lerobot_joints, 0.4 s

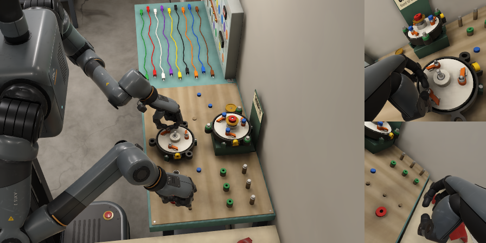R joints -17 36 -7 142 19 -80 28, 429 -279 117, 0 0 -100, 100 1 0, 4, tips 17 31 108, 25 61 109, 6 44 75, -13 40 67. L joints 8 33 -54 127 -6 -85 77, 429 50 49, -1 -18 -98, -98 -18 4, 0, tips 17 -34 108, 25 -55 110, 6 -45 63, -14 -42 56. Torso joints 725. Base. Camera 367 -922 1148, 7 67 -74, 99 -10 1
{"right_j1.pos": -16.6, "right_j2.pos": 36.5, "right_j3.pos": -6.8, "right_j4.pos": 141.7, "right_j5.pos": 18.9, "right_j6.pos": -80.5, "right_j7.pos": 27.6, "right_grip.pos": 4, "right_thumb_x.pos": 16.8, "right_thumb_y.pos": 31.5, "right_thumb_z.pos": 107.6, "right_index_x.pos": 25.2, "right_index_y.pos": 60.6, "right_index_z.pos": 109.1, "right_middle_x.pos": 5.6, "right_middle_y.pos": 43.7, "right_middle_z.pos": 74.8, "right_ring_x.pos": -13.1, "right_ring_y.pos": 40.0, "right_ring_z.pos": 66.7, "left_j1.pos": 7.7, "left_j2.pos": 32.5, "left_j3.pos": -54.3, "left_j4.pos": 127.2, "left_j5.pos": -6.0, "left_j6.pos": -84.8, "left_j7.pos": 77.3, "left_grip.pos": 0, "left_thumb_x.pos": 16.6, "left_thumb_y.pos": -34.2, "left_thumb_z.pos": 107.9, "left_index_x.pos": 24.6, "left_index_y.pos": -54.8, "left_index_z.pos": 109.5, "left_middle_x.pos": 5.6, "left_middle_y.pos": -45.1, "left_middle_z.pos": 62.9, "left_ring_x.pos": -13.5, "left_ring_y.pos": -42.2, "left_ring_z.pos": 56.4, "t1.pos": 724.9, "forward.pos": 0.0, "left.pos": 0.0, "turn_left.pos": 0.0}

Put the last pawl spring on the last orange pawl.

{"right_j1.pos": -16.6, "right_j2.pos": 36.5, "right_j3.pos": -6.8, "right_j4.pos": 141.6, "right_j5.pos": 18.9, "right_j6.pos": -80.5, "right_j7.pos": 27.6, "right_grip.pos": 4, "right_thumb_x.pos": 17.0, "right_thumb_y.pos": 32.0, "right_thumb_z.pos": 107.6, "right_index_x.pos": 24.8, "right_index_y.pos": 61.2, "right_index_z.pos": 109.1, "right_middle_x.pos": 5.6, "right_middle_y.pos": 43.8, "right_middle_z.pos": 74.9, "right_ring_x.pos": -13.1, "right_ring_y.pos": 40.0, "right_ring_z.pos": 66.8, "left_j1.pos": 7.7, "left_j2.pos": 32.5, "left_j3.pos": -54.3, "left_j4.pos": 127.2, "left_j5.pos": -6.0, "left_j6.pos": -84.8, "left_j7.pos": 77.3, "left_grip.pos": 2, "left_thumb_x.pos": 15.9, "left_thumb_y.pos": -31.9, "left_thumb_z.pos": 107.7, "left_index_x.pos": 24.6, "left_index_y.pos": -57.9, "left_index_z.pos": 109.3, "left_middle_x.pos": 5.6, "left_middle_y.pos": -45.2, "left_middle_z.pos": 62.8, "left_ring_x.pos": -13.5, "left_ring_y.pos": -41.2, "left_ring_z.pos": 56.4, "t1.pos": 724.9, "forward.pos": 0.0, "left.pos": 0.0, "turn_left.pos": 0.0}
